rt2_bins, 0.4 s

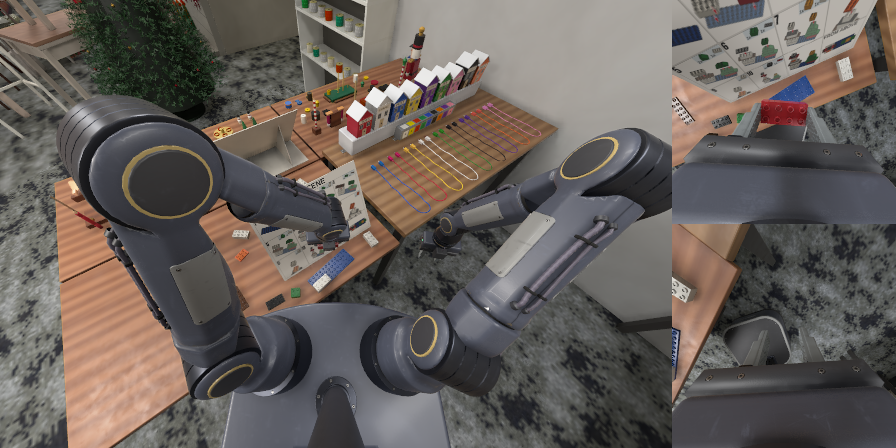R 357 -325 112, 0 0 -100, -22 -98 0, 42. L 357 25 228, 25 4 -97, 12 -99 -1, 62. Base. Head 0 58. Camera 41 -1 834, 53 0 -85, 0 -100 0

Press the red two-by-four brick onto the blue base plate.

0 128 128 128 128 128 128 157 148 97 63 128 130 184 133 128 128 128 128 128
